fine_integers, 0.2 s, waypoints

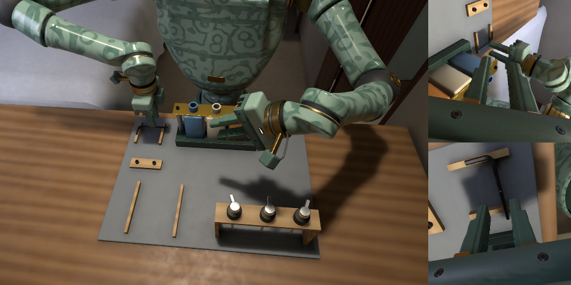R 361 -156 68, 2 -1 -100, -100 -6 -2, 25. L 494 65 233, -15 -83 -54, -16 -52 84, 22. Base. Camera 853 119 695, -57 -11 -82, -17 99 -1
36119,-15597,6844,-22828,21463,-303,2474,49399,6461,23270,21250,-2656,-634,2226,0,0,0

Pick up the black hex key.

36133,-15604,5714,-22806,21431,-315,2474,49847,6248,23517,20941,-1835,-933,2226,-24,-36,-3
